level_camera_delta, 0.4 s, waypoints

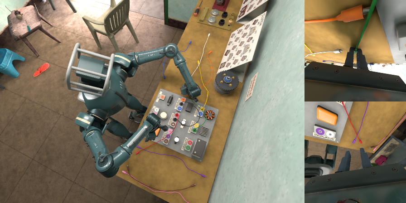R -133 1064 186, -29 92 -25, 26 -18 -95, 28. L 133 1215 585, -21 78 59, -94 0 -33, 10. Base. Camera 1231, -8 93 36, 100 9 0

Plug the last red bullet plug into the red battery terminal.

R432617435495474550500 L501503501500500500490 B500500500
